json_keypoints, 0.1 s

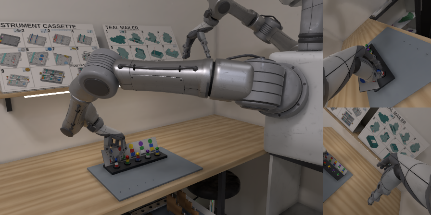R 545 -139 452, 0 0 -100, 100 0 0, 104, tips 9 -10 133, 25 112 135, 7 113 135, -11 113 131. L 660 241 63, -1 0 -100, 29 96 0, 6, tips 17 -39 134, 26 -61 135, 7 -63 134, -11 -47 60. Base. Camera -158 824 497, 67 -70 -23, -73 -69 -2
{"right": {"points": [545.3, -139.0, 571.5, 483.1, -139.1, 451.7, 606.8, -139.0, 451.4], "thumb": [8.8, -10.0, 133.1], "index": [24.9, 112.3, 134.9], "middle": [6.5, 112.7, 135.3], "ring": [-11.4, 113.1, 131.3]}, "left": {"points": [660.3, 240.7, 182.9, 663.5, 253.4, 62.9, 655.8, 228.2, 62.9], "thumb": [16.7, -39.3, 134.0], "index": [25.7, -60.7, 135.3], "middle": [6.5, -62.9, 134.2], "ring": [-11.1, -46.8, 60.4]}, "base": [0.0, 0.0, 0.000]}

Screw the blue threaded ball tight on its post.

{"right": {"points": [545.2, -139.0, 571.6, 483.0, -139.0, 451.8, 606.7, -138.9, 451.4], "thumb": [8.8, -9.9, 133.1]}, "left": {"points": [660.3, 240.9, 183.1, 662.6, 250.6, 63.1, 656.8, 231.5, 63.1], "thumb": [15.7, -44.4, 132.6], "index": [24.7, -57.3, 133.9], "middle": [6.5, -62.0, 134.2], "ring": [-11.1, -45.8, 61.4]}, "base": [-0.2, 0.0, 0.000]}
